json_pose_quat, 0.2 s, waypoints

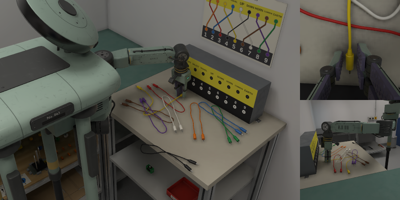R 824 95 21, 16 1 -99, -6 100 0, 21. Base. Camera -312 -833 997, 57 58 -58, 73 -68 3
{"arm": {"position": [0.824, 0.095, 0.021], "rotation": [0.082, -0.028, 0.996, 0.005], "gripper": 0.021}, "base": [0.000, 0.000, 0.000]}

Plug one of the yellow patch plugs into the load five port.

{"arm": {"position": [0.824, 0.095, 0.019], "rotation": [0.082, -0.032, 0.996, 0.005], "gripper": 0.000}}
